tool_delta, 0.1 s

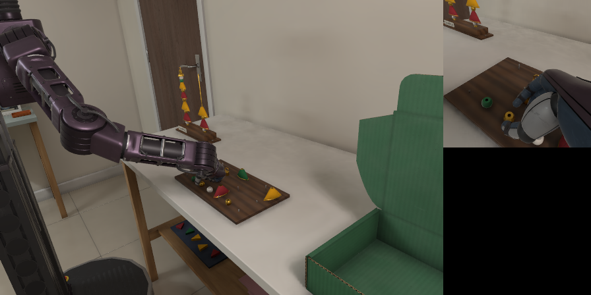R -95 425 808, -44 82 37, 65 0 76, 14, tips 13 21 104, 12 58 105, 6 37 62, -8 34 55, -18 33 50. Base. Camera 458, -3 38 93, 100 9 0

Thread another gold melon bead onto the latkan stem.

R497500511500500500499t500500500i500500500m500500500r500501500l501501500 B500500500
